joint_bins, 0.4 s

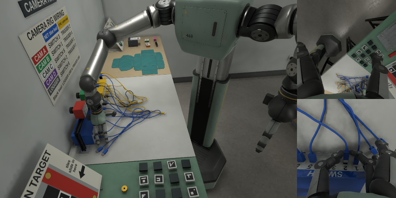R joints 72 38 -99 68 -64 -6 67, 590 -311 44, 4 0 -100, 62 78 2, 11, tips 0 -15 144, 23 78 145, 0 14 146, -23 78 145. L joints 145 71 -139 125 -84 14 -51, 403 392 333, 1 0 -100, 99 -15 1, 126, tips 0 76 145, 23 -101 131, 0 -74 146, -23 -103 129. Torso joints 811. Base. Camera 923 345 791, -59 -52 -62, -63 78 -5

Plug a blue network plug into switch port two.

128 126 128 119 129 132 122 0 128 128 128 128 128 128 128 128 128 128 128 128 128 128 128 128 128 128 128 255 128 128 128 128 128 128 128 128 128 128 128 128 128 128 128 128
